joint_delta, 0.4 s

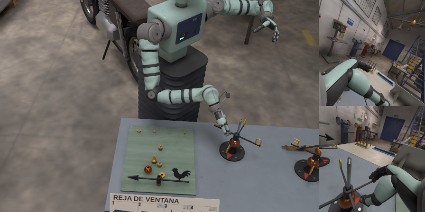R joints 24 20 -25 100 23 -89 113, 543 -161 934, 34 37 -87, 74 -67 1, 46, tips 13 10 104, 20 69 105, 5 69 105. L joints 50 72 -21 128 82 -49 119, 452 119 1322, 13 -94 -31, -99 -13 -3, 81, tips 13 10 103, 18 -89 104, 3 -89 105. Torso joints 345. Base. Camera 1112 -1195 2124, -52 51 -68, 67 74 4

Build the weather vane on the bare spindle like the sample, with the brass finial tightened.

R386583562596523510508501t500499500i500500500m500501500 L501500500499500500500500 B500500500
